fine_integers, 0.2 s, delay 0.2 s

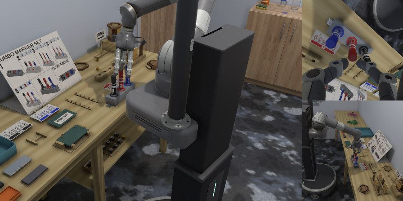R 542 -195 986, 9 16 -98, -75 67 4, 17, tips 0 -22 176, 30 120 161, 0 19 178, -30 124 157. Camera -494 801 1717, 53 -64 -55, -75 -66 4
54199,-19526,98617,-12158,27300,1627,1733,0,-2173,17561,3034,12033,16092,0,1890,17819,-3034,12434,15673

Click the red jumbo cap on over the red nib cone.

54214,-19420,98695,-12167,27297,1632,256,0,-1391,17569,3034,12425,15708,0,1090,17807,-3034,12469,15638
